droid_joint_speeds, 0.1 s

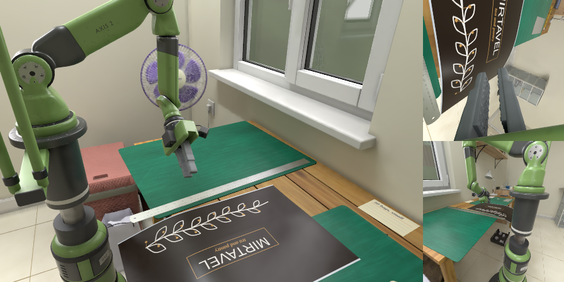R joints -3 60 124 -104 64 53, 299 -177 116, -5 -81 -58, 37 -55 75, 14. Camera 83 -745 516, 39 81 -44, 90 -43 0

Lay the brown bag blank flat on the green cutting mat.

[0.58, 0.20, -0.44, -0.06, -0.54, 0.77, 1.00]
